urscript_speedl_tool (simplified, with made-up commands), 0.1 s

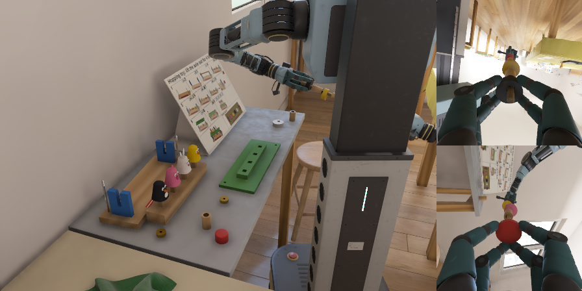R 587 541 1220, -81 -23 54, 16 -97 -18, 28, tips 19 -23 130, 19 21 130, -19 5 130, -19 -4 131. L 338 468 1371, 82 21 -53, 50 19 85, 21, tips 19 19 130, 19 -19 130, -19 -20 130, -19 21 130. Base. Camera 631, -1 47 88, 100 3 0

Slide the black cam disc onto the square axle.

right: speedl(in_tool([0.000, 0.000, 0.000, 0.00, 0.00, 0.00]), a=5)
right: rq_move(226)
right: set_thumb([0.000, 0.000, 0.000])
right: set_index([0.000, 0.000, 0.000])
right: set_middle([0.000, 0.000, 0.000])
right: set_ring([0.000, 0.000, 0.000])
left: speedl(in_tool([-0.002, 0.002, 0.015, 0.00, 0.00, 0.00]), a=5)
left: rq_move(241)
left: set_thumb([0.000, 0.000, 0.000])
left: set_index([0.000, 0.000, 0.000])
left: set_middle([0.000, 0.000, 0.000])
left: set_ring([0.000, 0.000, 0.000])
set_base([0.000, 0.000, 0.00])
